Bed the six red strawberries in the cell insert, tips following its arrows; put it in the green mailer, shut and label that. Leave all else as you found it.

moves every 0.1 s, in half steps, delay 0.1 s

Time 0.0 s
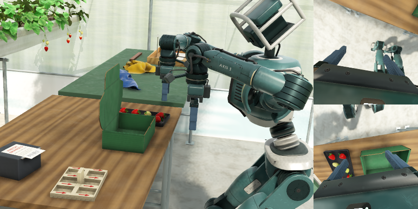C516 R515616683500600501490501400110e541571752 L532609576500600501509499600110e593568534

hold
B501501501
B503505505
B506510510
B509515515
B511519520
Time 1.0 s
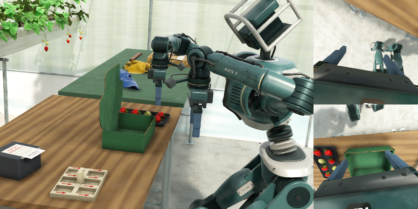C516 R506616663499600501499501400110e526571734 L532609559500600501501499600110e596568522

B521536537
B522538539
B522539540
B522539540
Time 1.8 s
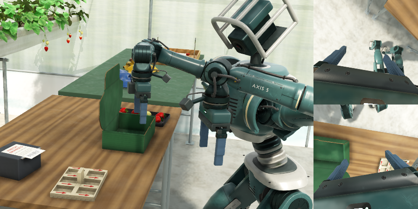C516 R490616607499600501521501402110e495571680 L540609511500600501478499598110e610568489

B518531532
B516527528
B514523524
B511518519
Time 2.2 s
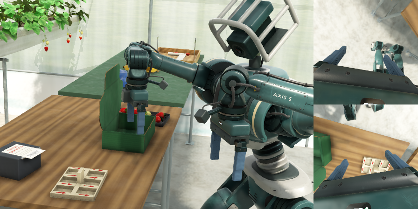C516 R488616582499600501530501405110e485571656 L546609491500600501469499595110e618568477

B508514514
B505509509
B503504504
hold
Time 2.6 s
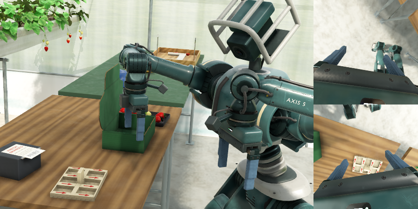C516 R487616571499600501535501406110e481571644 L549609483500600501465499594110e622568471

hold
hold
hold
hold
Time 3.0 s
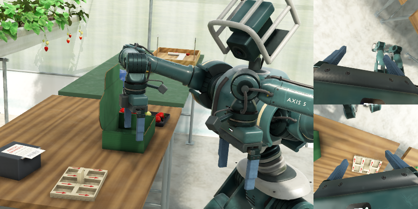C516 R487616571499600500535501406110e481571644 L549609483500600501465499594110e622568471

R468518496500512500460
R435540493500524500460
R406556491500532500460
R393564488500536500461
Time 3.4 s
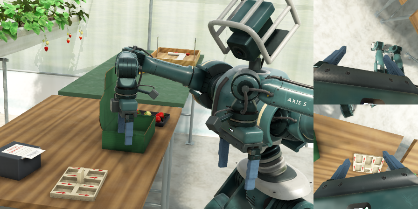C516 R478621569500600500524501403092e480573643 L549609483500600501465499594110e622568471

R387566486500538500500
R390566488499538502500
R406556491499534502500
R428542492499526502500
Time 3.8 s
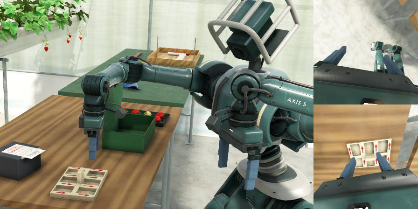C516 R455635567501600500497500400058e479581638 L549609482500600501465499594110e622568471

R459522494499514502500
R485508496
hold
hold
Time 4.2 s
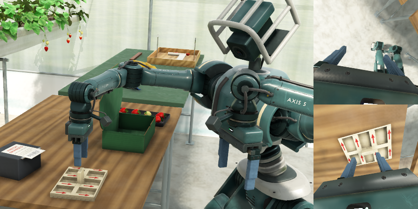C516 R448639566500600500488500401058e479585634 L549609483500600501465499594110e622568471

hold
R498530493500498500497
R497560488
R499566489502498501500
R501546496
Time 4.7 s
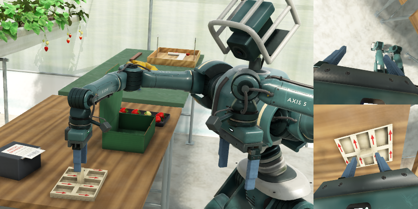C516 R447645565501600500489500401055e479588632 L549609483500600501465499594110e622568471

R501522498
R500508500
hold
R500500500498500499497
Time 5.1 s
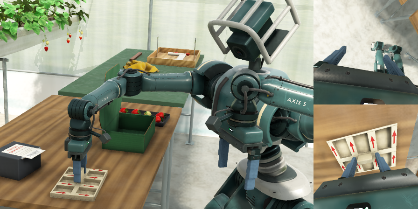C516 R447651564500600500489500401055e480591631 L549609483500600501465499594110e622568471

hold
R500500500500500500497
hold
R500500500500500500497
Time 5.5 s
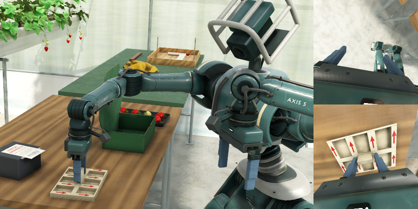C516 R447652564500600500489500401049e479591631 L549609483500600501465499594110e622568471

hold
R500500500500500500497
hold
R500500500500500500497
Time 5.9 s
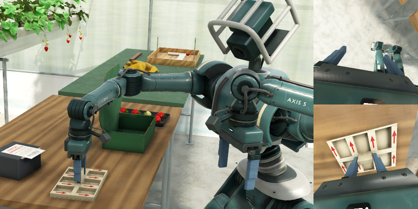C516 R447652564500600500489500401043e479591631 L549609483500600501465499594110e622568471

hold
R500500500500500500497
hold
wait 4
R500464500
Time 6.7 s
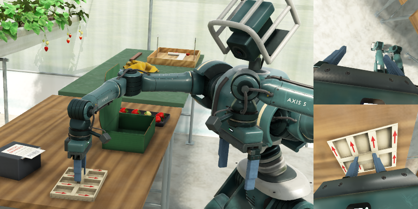C516 R447652564500600500489500401039e479591631 L549609483500600501465499594110e622568471

R502426501500502500500
R506396505500516500500
R516394512500534500500
R530416526500566500500e501448538
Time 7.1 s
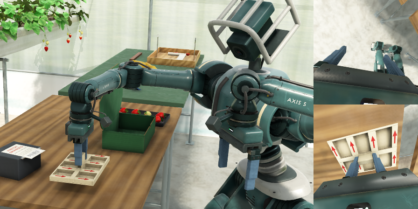C516 R448636565500600500481500402039e480585632 L549609482500600501465499594110e622568471

R545452537500592500500e498460554
R549482541501604498500
R551494542500608497500
R551500542500608497500
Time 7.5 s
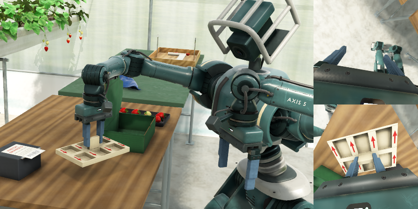C516 R458626572500600500425500434039e480576642 L549609483500600501465499594110e622568471

R551500542500610500500
R549500541501610498500e506482551
R551500542500610497500e509480547
R551500542501610498500e510482549
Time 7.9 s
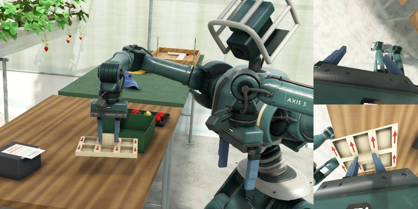C516 R470626582500600500401500517039e481572656 L549609482500600501465499594110e622568471

R551500542501610498500e511484544
R551498542501610498500e513482545
R550498544501608498500e514484544
R551498542500610500500e517482543
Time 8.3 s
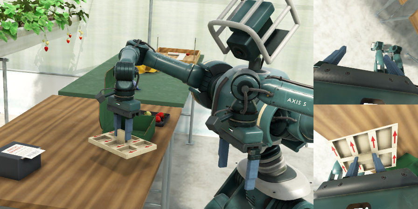C516 R480627590500600500435500576039e483570663 L549609482500600501465499594110e622568471

R551500542500610500500e519480540
R551500542501610498500e519480540
R551498542500608497500e521484539
R551498542501610498500e522484537
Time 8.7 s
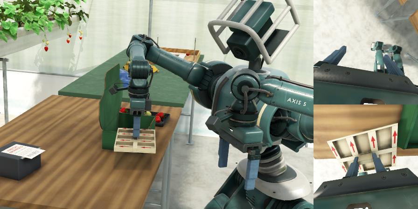C516 R490627599500600500509500600039e487566672 L549609482500600501465499594110e622568471

R549500541501604498500e521484534
R540500533501586498500e519486527
R529500525501564498500
R516500512501536498500
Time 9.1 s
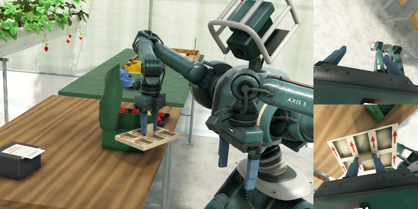C516 R500627607500600500570500571039e491563680 L549609483500600501465499594110e622568471

hold
R500498500500502500500
hold
hold
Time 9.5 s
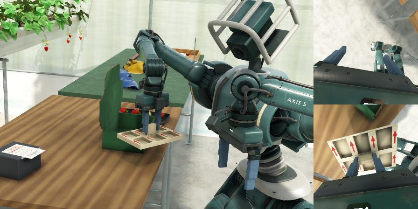C516 R501626608500600500577500563039e492562681 L549609482500600501465499594110e622568471

hold
B500497495
B501493487
B502488478
B502484470
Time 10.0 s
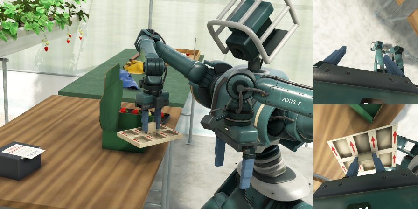C516 R500626613500600500579500561039e494562687 L544609486500600501468499595110e617568472

B503479461
B503476453
B504472446
B504468440
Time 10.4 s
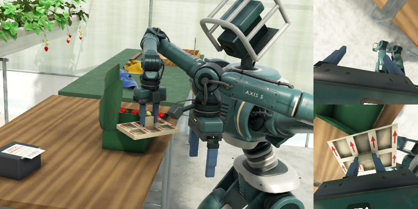C516 R499626630500600500586500552039e499562701 L528609499500600501479499598110e602568476

B504466435
B503464432
B503463429
B504461427
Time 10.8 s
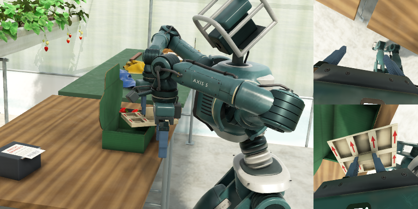C516 R500626660500600500594500534039e514562729 L504609526500600501498499600110e573568489

B504461426
B504461426
B504463429
B504465433
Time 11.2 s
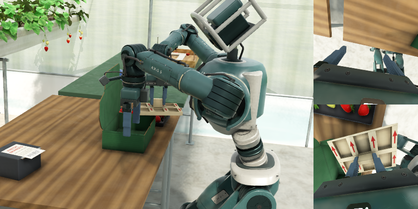C516 R511626696500600500599500510039e544562763 L482609565501600500522499598110e536568516

B504467437
B503470442
B503473447
B503477455
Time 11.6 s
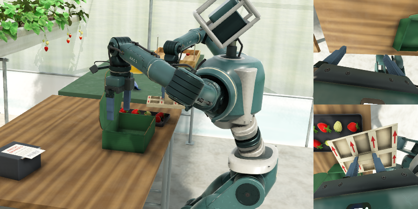C516 R523627720500600500600500493039e568562779 L472609596501600500539500592110e517568537

R500500498 B503480463
B502485472
B502490480
B501495489
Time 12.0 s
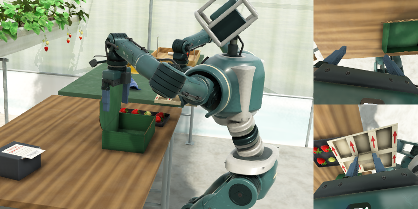C516 R531627731500600500599500484039e579562786 L469609612501600500546500589110e510568548

hold
hold
hold
hold
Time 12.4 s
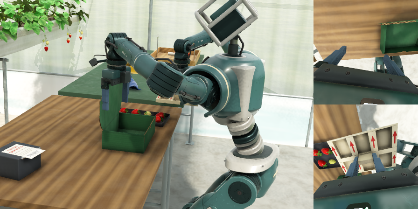C516 R532627732500600500599500483039e582562787 L469609613500600500547499588110e508568551

hold
R478508531
R453518562
R436528588
R426530600
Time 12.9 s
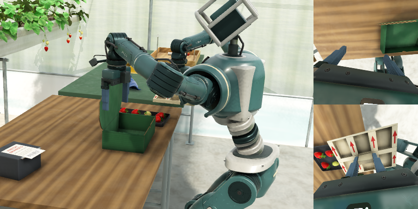C516 R527628738500600500599500483039e582565788 L469609613500600501547499588110e508568551

R422532608e487522505
R420532608
R421532606502500502500
R423538603
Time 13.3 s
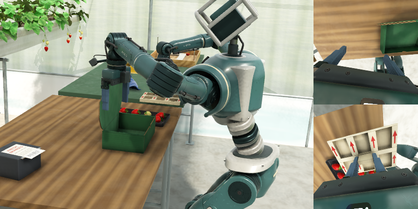C516 R512635760501600499599499483039e579570789 L469609613500600501547499588110e508568551

R436554586
R455568560
R476562531
R490546512
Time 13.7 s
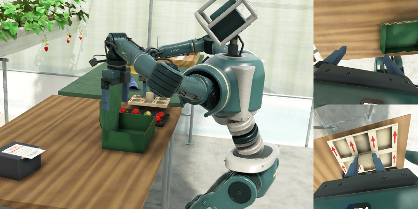C516 R499645778501600499599499483039e571577788 L469609613500600501547499588110e508568551

R498522500
hold
hold
hold
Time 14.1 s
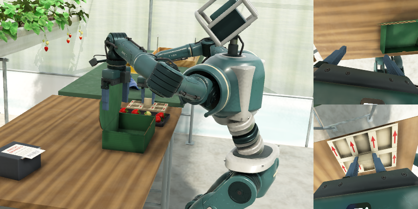C516 R497652779500600500599500483039e569580788 L469609613500600501547499588110e508568551

R498500500500500500519
hold
hold
hold
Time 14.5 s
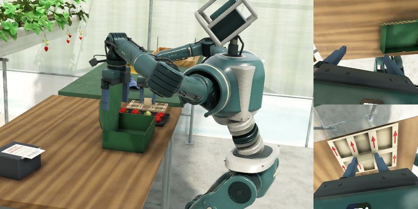C516 R497652779500600500599500483055e569580788 L469609613500600500547499588110e508568551

R500492498
R500460498
R495426495500500500497e505466495
R477416468500506500500e484456483
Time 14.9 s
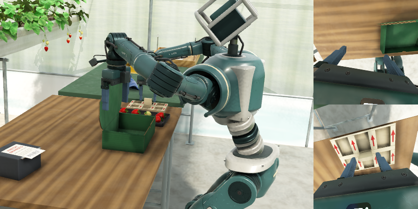C516 R497644779500600500599500483058e570576788 L469609613500600500547499588110e508568551

R458428435500512500500
R458458400500520500500
R464488381500526500500
R458520384500526500500
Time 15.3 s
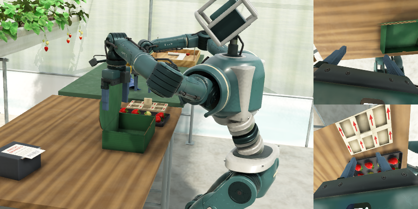C516 R490634764500600500596500472056e563571783 L469609613500600500547499588110e508568551

R450542404498520500497
R464562444498512500500
R486566480500504500497
R500546500
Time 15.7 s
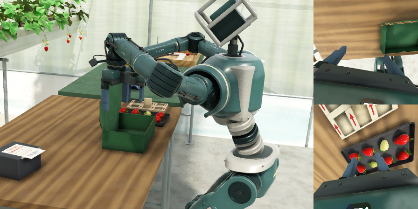C516 R482643747500600500592500461049e550573775 L469609613501600500547499588110e508568551

R500520502498500500497
hold
hold
hold
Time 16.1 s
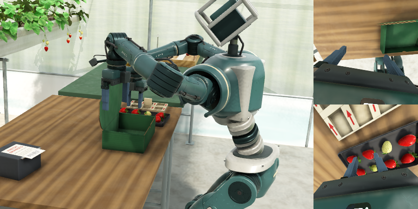C516 R482648747500600500592500460046e548576775 L469609613500600500547499588110e508568551

R502496498500470502500
R504492497500438502500
R505494495502412500497e502498502
R507498495502394500500
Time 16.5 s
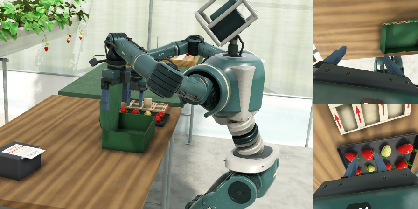C516 R482647747500600500599500489046e549576776 L469609613500600501547499588110e508568551

R507500493500388500500
R507502495500390500500
R505504495500406500500
R503504495500432500500
